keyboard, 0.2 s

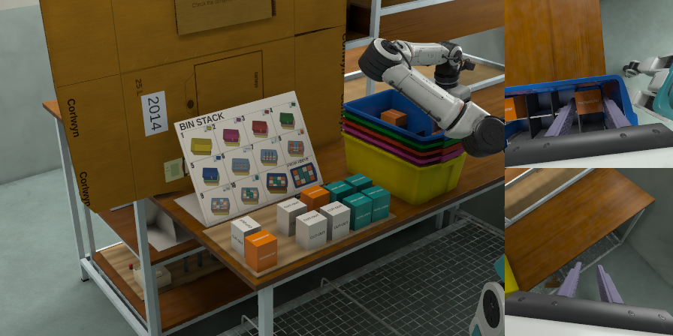R 1085 661 1854, -12 89 44, 97 20 -13, 38. L 555 798 1765, 12 99 10, 61 1 -79, 60. Base. Camera 1869, -1 45 89, 100 2 0

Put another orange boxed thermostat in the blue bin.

L> z15
